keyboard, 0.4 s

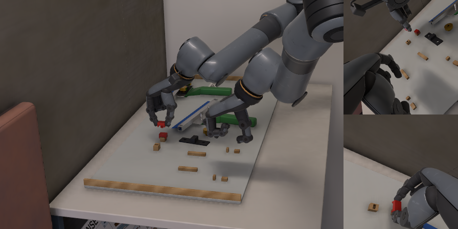R -54 571 1441, 0 100 -1, -81 0 59, 6, tips 15 30 123, 25 60 125, 6 44 64, -13 42 56. L 104 549 1235, 1 100 0, 89 -1 -47, 30, tips 18 -15 108, 27 -78 109, 6 -44 75, -13 -40 67. Camera 650, -2 36 93, 100 5 0

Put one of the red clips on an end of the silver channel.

R> d44 w78 e6 x6 L> x1
